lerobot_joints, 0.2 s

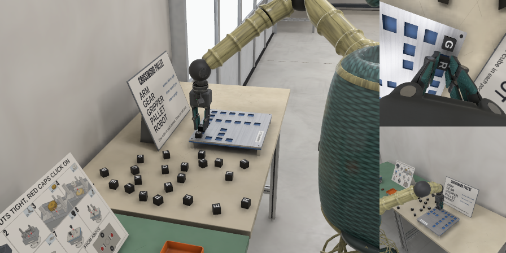R joints 124 36 39 104 -67 -57 -55, 743 -218 79, 0 1 -100, 97 25 0, 24. Torso joints 633. Base. Camera -72 1139 833, 49 -76 -43, -85 -52 -4
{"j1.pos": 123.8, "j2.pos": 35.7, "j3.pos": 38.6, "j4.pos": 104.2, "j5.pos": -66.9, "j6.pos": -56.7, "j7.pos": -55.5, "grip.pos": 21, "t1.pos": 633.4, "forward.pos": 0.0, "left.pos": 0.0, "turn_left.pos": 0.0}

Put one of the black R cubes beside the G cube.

{"j1.pos": 123.3, "j2.pos": 35.5, "j3.pos": 38.4, "j4.pos": 104.1, "j5.pos": -67.1, "j6.pos": -56.2, "j7.pos": -55.3, "grip.pos": 0, "t1.pos": 633.4, "forward.pos": 0.0, "left.pos": 0.0, "turn_left.pos": 0.0}
